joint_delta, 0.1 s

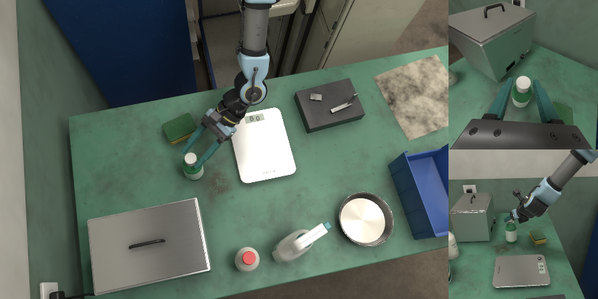R joints 25 26 6 117 -106 35 -46, 688 -458 144, 40 -70 -59, -87 -50 0, 43. Torso joints 647. Camera 1008 -440 1128, -31 7 -95, 21 98 0

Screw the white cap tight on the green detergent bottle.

R513488500470639452353500
